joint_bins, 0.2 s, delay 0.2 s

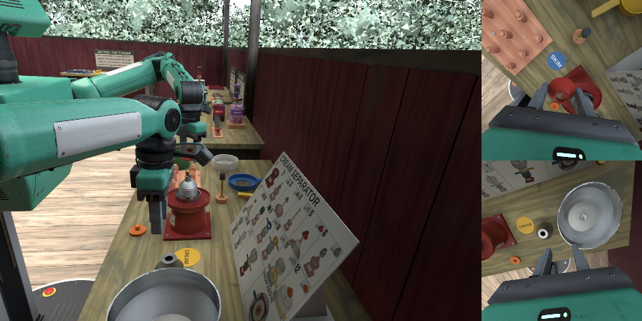R joints 126 62 -117 124 -74 86 -118, 456 -294 211, 0 -1 -100, -7 -100 1, 41. L joints 112 35 -105 113 106 -82 116, 504 113 194, 0 1 -100, 66 -75 -1, 55. Torso joints 499. Base. Camera 532 -791 537, 15 92 -37, 99 -13 6

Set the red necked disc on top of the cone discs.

128 128 128 128 128 128 128 95 130 109 129 118 132 131 136 120 128 128 128 128
